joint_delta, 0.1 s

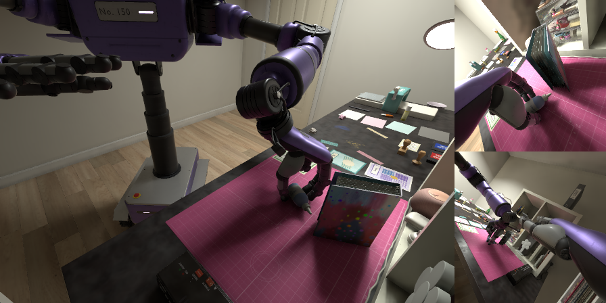R joints 109 15 -125 74 40 31 63, 864 154 276, 11 63 -77, 13 76 64, 85, tips 121 154 152, 60 255 164, 10 275 171, -40 259 163, -86 217 143. L joints 79 57 -86 90 56 -108 136, 736 683 30, 0 0 -100, 24 -97 0, 54, tips 26 -41 218, 41 -122 219, 11 -122 219, -17 -71 115, -38 -68 104. Torso joints 405. Camera 1225 467 487, -84 -1 -54, -3 100 2

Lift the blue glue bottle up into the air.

R500500500500500500500501t500500500i500500499m500500500r500500500l500500500 L500499499499499499500490t500494499i500505500m500505500l501500500
